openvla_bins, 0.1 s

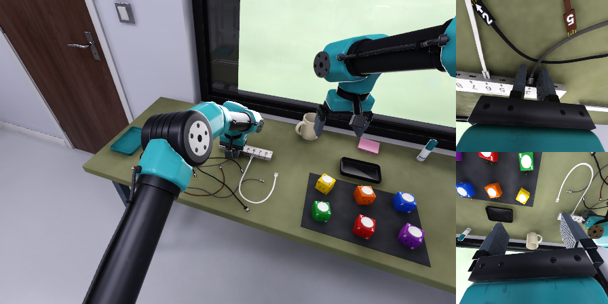R 289 -60 624, 1 73 68, -100 -1 2, 94. L 22 2 962, 3 69 72, -94 -24 26, 22. Camera 676, -1 -73 -68

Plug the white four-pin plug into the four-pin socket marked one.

128 128 128 128 128 128 255 128 125 124 128 128 128 59
